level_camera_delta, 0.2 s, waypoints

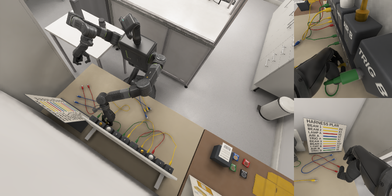R -364 783 622, 11 96 -25, -91 0 -41, 13, tips 17 27 106, 17 66 108, 6 44 74, -10 40 66, -21 39 59. L -219 1065 284, -36 85 -38, -86 -16 48, 1, tips 16 -35 106, 18 -57 108, 6 -45 63, -10 -42 56, -22 -42 51. Base. Camera 1105, 8 89 44, 100 -9 0

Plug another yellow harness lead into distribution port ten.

R500500500500500500499t500500500i500500500m500500500r500500500l500500500 L498499493500500500499t504480488i504519487m500500500r500500500l500500500 B500500500
